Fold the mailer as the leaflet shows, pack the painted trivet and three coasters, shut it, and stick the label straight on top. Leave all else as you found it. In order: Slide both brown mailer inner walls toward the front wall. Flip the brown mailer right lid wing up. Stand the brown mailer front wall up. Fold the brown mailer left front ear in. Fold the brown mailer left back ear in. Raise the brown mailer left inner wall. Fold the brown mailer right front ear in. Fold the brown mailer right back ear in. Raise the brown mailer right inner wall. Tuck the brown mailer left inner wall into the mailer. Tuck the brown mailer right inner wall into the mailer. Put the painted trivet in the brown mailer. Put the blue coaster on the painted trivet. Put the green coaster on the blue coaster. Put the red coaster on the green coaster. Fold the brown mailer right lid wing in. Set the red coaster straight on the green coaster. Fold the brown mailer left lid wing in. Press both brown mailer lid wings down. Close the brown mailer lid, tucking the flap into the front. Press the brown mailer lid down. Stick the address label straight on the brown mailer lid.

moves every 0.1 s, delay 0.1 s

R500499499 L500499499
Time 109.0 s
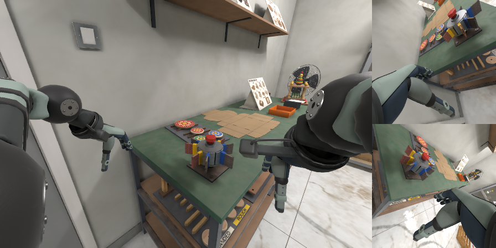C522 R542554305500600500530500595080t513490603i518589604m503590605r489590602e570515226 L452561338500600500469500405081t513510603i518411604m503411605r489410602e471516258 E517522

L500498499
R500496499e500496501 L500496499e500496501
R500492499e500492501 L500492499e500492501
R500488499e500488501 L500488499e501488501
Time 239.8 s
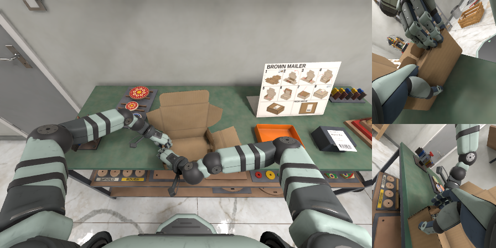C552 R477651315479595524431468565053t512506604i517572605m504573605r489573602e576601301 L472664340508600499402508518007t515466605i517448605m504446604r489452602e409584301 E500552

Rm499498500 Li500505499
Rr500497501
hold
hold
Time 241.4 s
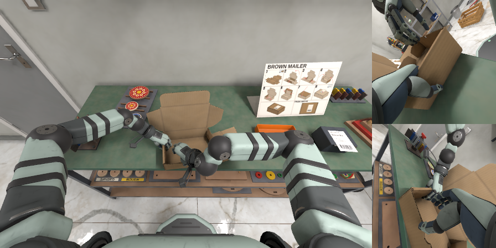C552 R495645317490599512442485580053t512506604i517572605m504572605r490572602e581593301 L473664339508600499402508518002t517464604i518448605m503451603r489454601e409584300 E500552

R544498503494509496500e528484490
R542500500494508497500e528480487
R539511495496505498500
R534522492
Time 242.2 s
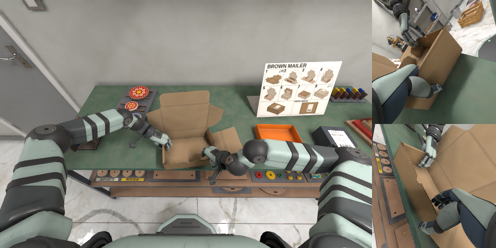C552 R523654316497600503453496588053t512506604i517572605m504572605r490572602e604592285 L472664339508600499402508518002t517464604i518448605m503450603r490454602e409584300 E500552

R498511493500501500500 L499502497
R497503490500503500500 L499502496
R496500487500504500500 L499502495
R495499486500504500500 L499502494
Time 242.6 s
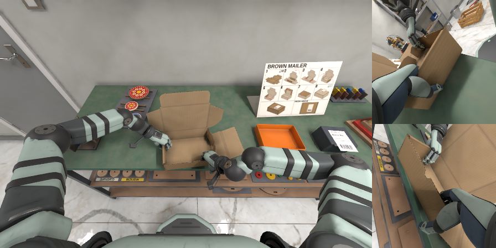C552 R523660313497600503455496589053t512506604i517572605m504572605r490572602e604596283 L472664339508600499402508518002t517464604i518448605m503450603r490454602e408584299 E500552

R496499485500503500500e491505507 L499502492
R496499484500503500500e488505508 L499502492
R496500485500503500500e483502512 L499502492
R495500486500503500500e479501517 L498502493t500470483i499523490r500503498
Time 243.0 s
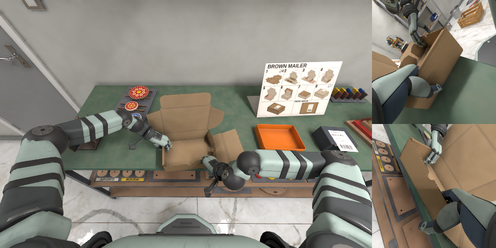C552 R522660307497600503460496591053t512506604i517572605m504572605r490572602e600598287 L472664337508600499402508518002t516464604i518448605m503450603r490453602e407584298 E500552

R496500487500503500500e473497520 L498502494
R497499489500503500500 L498502495r500505498
R498499494 L499502496
Ri500498500
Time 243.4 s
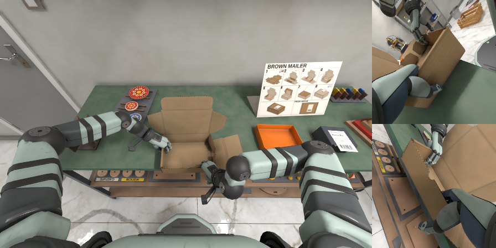C552 R520660302497600503464496593054t512506604i517574605m504572605r490572602e590597295 L472664335508600499402508518003t515464604i516448605m503449604r490452602e406584297 E500552

Ri501497500
hold
hold
hold
L500499499500500500500
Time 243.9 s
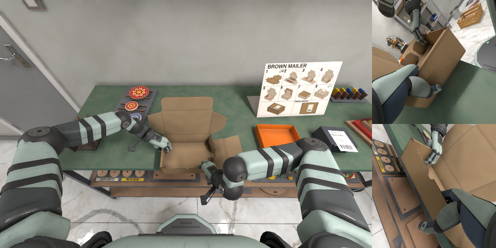C552 R520660302497600503464496593053t512506604i518573605m504572605r490572602e588596296 L472664335508600499402508518003t515464604i516448605m503449604r489452602e406584297 E500552

Ri499497501
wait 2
R500495500t500498500i500501500m500503500r500503500 L499500499t501480491i501514495m500503499r500503499
R499491502t500494500i500505500m500506500r500507500e494486507 L499501499500499500500t500497499i500502499m500501500r500501500
R499488503t500491501i500510500m500509500r500510500e491477510 Lt500501500i500499500m500499500r500499500
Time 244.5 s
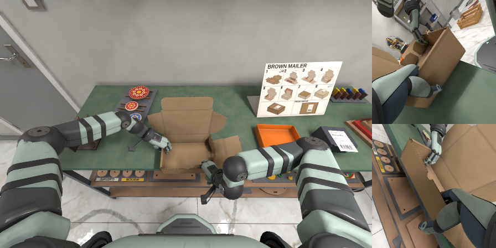C552 R520659303497600503465496593054t512505604i517572606m504573605r490573602e588596296 L472664335508600499402508518003t515465604i516448606m503449604r489452602e406584297 E500552

R498486505t500490501i500512500m500510500r500510500e493473510
R496481509e492466509 L499500499t500500499i500499500m500499500r500499500
R495476512e493459508 L500496499500499501500t500500499m500499500r500499500
R495474512e494454506 L500479499500495502500t500504500i499496500m500496500r500495500
